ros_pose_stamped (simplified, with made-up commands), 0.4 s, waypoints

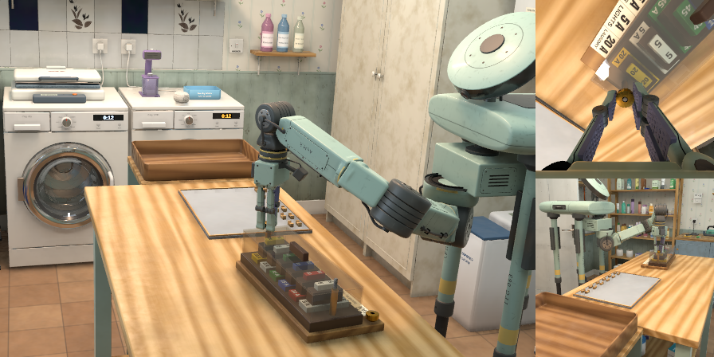R 662 -62 125, 0 1 -100, 70 72 1, 24. Base. Camera 1184 1472 708, -30 -91 -28, -95 30 6
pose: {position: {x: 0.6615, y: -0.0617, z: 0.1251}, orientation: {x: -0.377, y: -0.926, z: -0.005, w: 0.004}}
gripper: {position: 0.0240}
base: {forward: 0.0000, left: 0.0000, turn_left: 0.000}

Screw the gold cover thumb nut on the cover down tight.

pose: {position: {x: 0.6621, y: -0.0629, z: 0.1271}, orientation: {x: -0.189, y: -0.982, z: -0.004, w: 0.005}}
gripper: {position: 0.0352}
